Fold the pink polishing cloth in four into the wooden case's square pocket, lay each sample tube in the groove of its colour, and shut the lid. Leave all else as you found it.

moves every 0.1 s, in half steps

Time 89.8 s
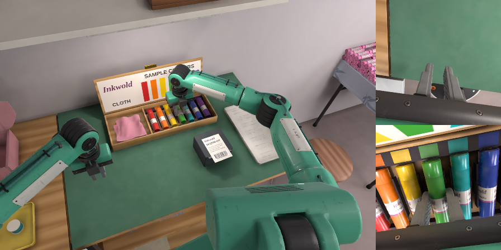C551 R497724444500600500593500537025e580668400 L436692347500600499593500537018e380654275

hold
R501502497
hold
R502498499
hold
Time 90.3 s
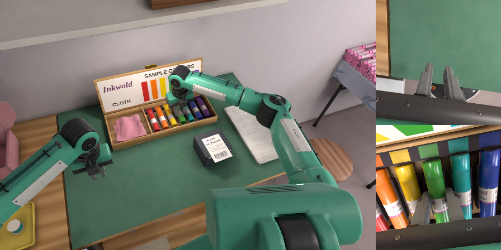C551 R497724444500600500593500537025e581668400 L436692347500600499593500537018e380654275

hold
hold
R501498497500500500510
R501498497500500500505
hold
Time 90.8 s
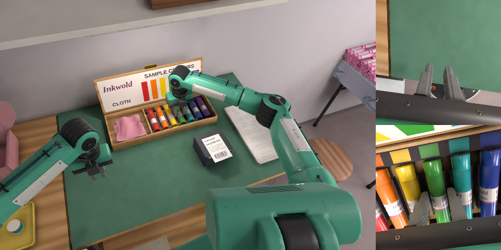C551 R497724444500600500593500537030e580668400 L436692347501600499593500537018e380654275

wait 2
R502498499
hold
R502480499
R499454498
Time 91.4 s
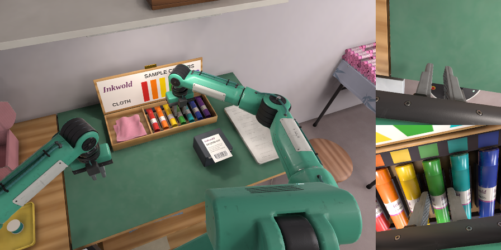C551 R497722444500600500593500537030e581667400 L436692347500600499593500537018e380654275

R493420499503500503500
R486398497508500503500
R470382500516500506500e488442503
R457382501523500508500
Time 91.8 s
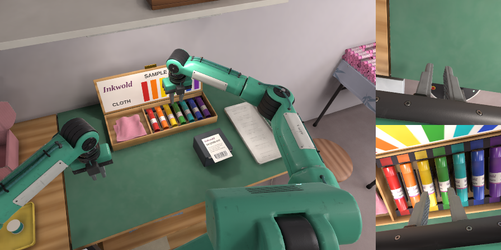C551 R493701444497600508593500537030e580658401 L436692347500600499593500537018e380654275

R449386502526500511500
R448386504526500511500
R445392514526500511500
R442400528526500511500e452448490
